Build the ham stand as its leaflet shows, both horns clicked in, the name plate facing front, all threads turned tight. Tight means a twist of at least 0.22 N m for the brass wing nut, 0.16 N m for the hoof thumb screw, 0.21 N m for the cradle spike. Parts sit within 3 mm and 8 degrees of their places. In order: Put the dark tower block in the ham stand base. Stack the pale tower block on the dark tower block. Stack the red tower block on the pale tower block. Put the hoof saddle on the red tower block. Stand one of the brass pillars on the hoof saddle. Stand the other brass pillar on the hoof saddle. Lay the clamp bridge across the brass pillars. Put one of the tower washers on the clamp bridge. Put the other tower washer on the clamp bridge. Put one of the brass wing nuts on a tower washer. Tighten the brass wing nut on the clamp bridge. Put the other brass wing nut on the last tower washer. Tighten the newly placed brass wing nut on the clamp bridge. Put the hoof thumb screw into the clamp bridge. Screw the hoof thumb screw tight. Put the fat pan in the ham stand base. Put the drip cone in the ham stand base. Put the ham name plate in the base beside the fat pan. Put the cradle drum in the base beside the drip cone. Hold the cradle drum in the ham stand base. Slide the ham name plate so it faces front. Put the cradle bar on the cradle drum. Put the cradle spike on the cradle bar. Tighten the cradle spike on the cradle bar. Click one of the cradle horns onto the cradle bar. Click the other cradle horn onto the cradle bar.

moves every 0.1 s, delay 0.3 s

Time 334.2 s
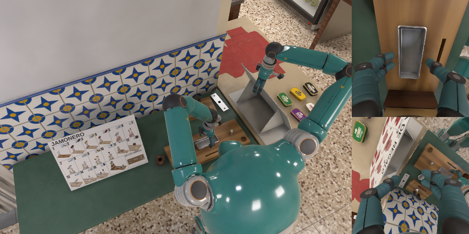C555 R602751470500600500449500414050t500466646i512533647m488533647e665685430 L540813433501600502542501409066t500542645i512459647m488458647e496700406

R459550505501510501500 L499436500499497500500e488468477
R459551505500511501500 L499437499499494500500e490471477
R459549506500510501500 L499438500499491500500e494473477
R460549506501509501500 L497437500499488500500e495473475
R464549505501508500500 L485443495499486500500e488476472
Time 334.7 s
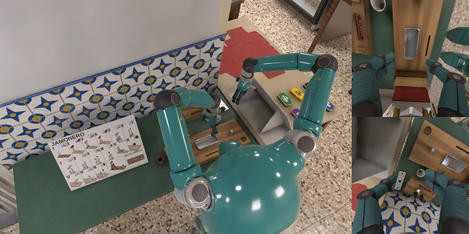C555 R580779472500600499435500424061t500461646i512538647m488539647e639688446 L540779433501600501544501410066t500542645i512459647m488458647e489679393

R470547504501507500500 L472451491499484500500e480480469
R479538503 L457467486499483501500e472485466
R489527502501502501500 L447484482499482501500e466491465
R496514501 L443495481499482501500e465497466
L443500482499482500500e465502467
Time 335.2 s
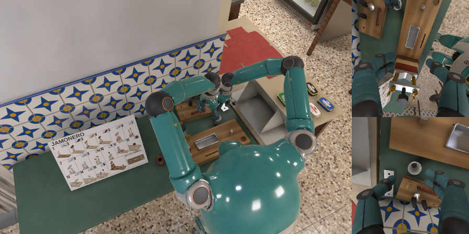C555 R563802474501600499425500434061t500461646i512538647m488539647e619699454 L534751431501600501562500422066t500542645i512459647m488458647e483668380

R499498501 L444499482500482500500e469502464
L443501481499482501500e469508465
L443501481499483501500e464517466
L440502481499482501500e464522465
L439499481500483501500e467524463
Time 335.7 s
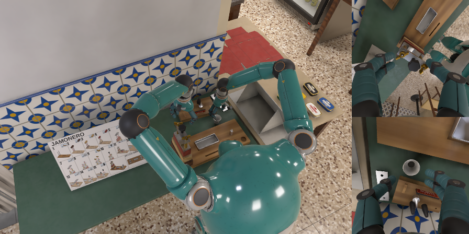C555 R560809475500600500424500435061t500461646i512538647m488539647e615703455 L505746422501600501585500447066t500542645i512459647m488458647e465667360

L441499480499484501500
L443500481499486501500
L448502483499488501500e482522472
L460500487500492501500e486520479
L472500491500495501500e493511486
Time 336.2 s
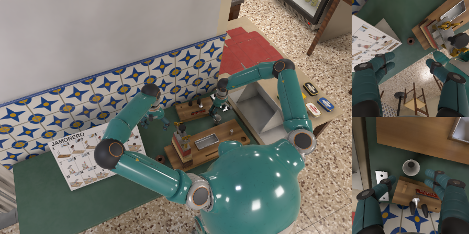C555 R559809475500600501424500435061t500461646i512538647m488539647e615703455 L473746411501600501597500476066t500542645i512459647m488458647e447678341

L486499495e498503492
Le500500499
L500500501499500500500
L500500501
hold
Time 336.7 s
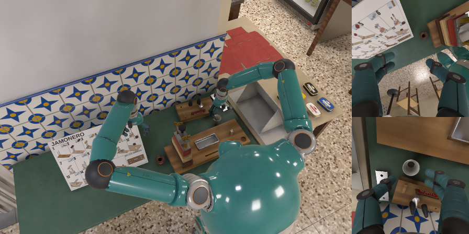C555 R559809475500600500424500435061t500461646i512538647m488539647e615703455 L454746405500600500599500489066t500542645i512459647m488458647e442685331

R500501500
R501507498
R503516496
R503523496
R502526497
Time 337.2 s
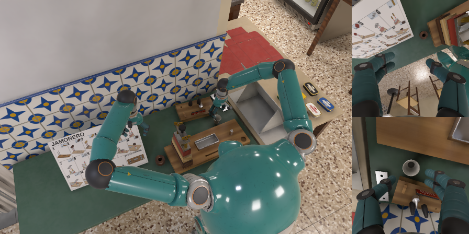C555 R560810475500600500424500435061t500461646i512538647m488539647e615704455 L454746405500600500599500489066t500542645i512459647m488458647e442685331

R501523499
R501518500
R500509500
R500503500
hold
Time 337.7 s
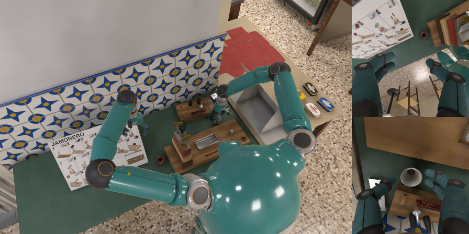C555 R561821473500600500424500435061t500461646i512538647m488539647e613710456 L454747405500600500599500489066t500542645i512459647m488458647e442685331

R500500500t500504500i500496500m500496500
Rt500512500i500488500m500488500
Rt500512500i500488500m500488500
Rt500508500i500492500m500492500
Rt500508498i500494499m500494499
Rt500504500i500497500m500497500
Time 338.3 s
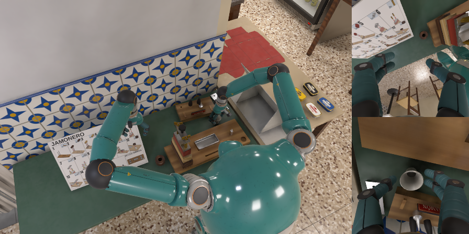C555 R561823473500600500424500435049t500467646i512533647m488533647e612711457 L454746405500600500599500489066t500542645i512459647m488458647e442685331

Rt500508498i500494499m500494499
Rt500515495i500489497m500487497
Rt500520492i500485495m500483495
Rt500516494i500488496m500486496
Rt500514495i500489497
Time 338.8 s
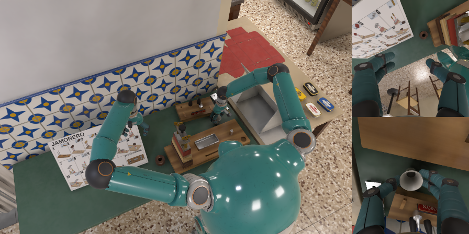C555 R561823473500600500424500435035t500474646i512526647m488527647e612711457 L454746405500600500599500489066t500542645i512459647m488458647e442685331

Rt500513497i500490498m500487497
Rt500512497m500488497
R500498500i500491498
R500490500t500512496i500492498m500489497
R501479500500499500500t500510497i500493498m500491498
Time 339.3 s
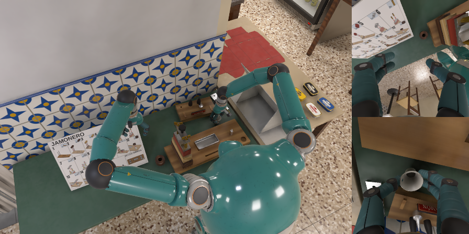C555 R561823473500600500424500435033t500475645i512524646m488526647e612711457 L454746405500600500599500489066t500542645i512459647m488458647e442685331

R506467498500497500500i500494499
R515461495499495500500t500509498m500492498
R531468491499488500500t500508498i500495499e535473491
R546481487499481499500e549485491
R551493480499476499500t500508498m500493498e556497490
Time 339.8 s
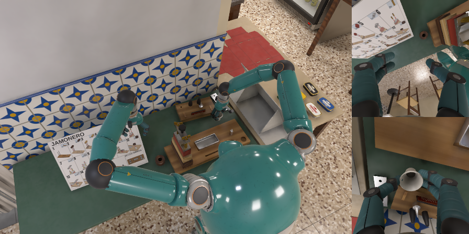C555 R563813473500600500426500433033t500475645i512524646m488526647e616706456 L454746405500600500599500489066t500542645i512459647m488458647e442685331

R549498472499474500500t500507498e556504488
R538501462500474500500i500495499e546504487
R528502453500474499500
R517501452500478499500
R512504455499482499500t500508498
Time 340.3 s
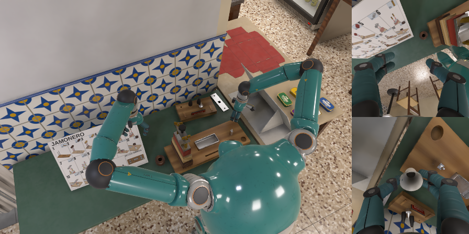C555 R586805462499600499457499410033t500475645i512524646m488526646e641699450 L455746405500600500599500489066t500542645i512459647m488458647e442685331

R507507467499489500500
R504509479499494500500e505512502
R502506491e504511502
R501502498
hold
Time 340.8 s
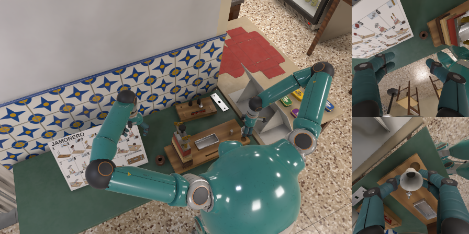C555 R594807440500600499489499401034t500475645i512524647m488526646e652700446 L454746405500600500599500489066t500542645i512459647m488458647e442685331

hold
hold
R501503500498500502500
R502506499497500505500
R503507500496499507500
R503508500495499508500
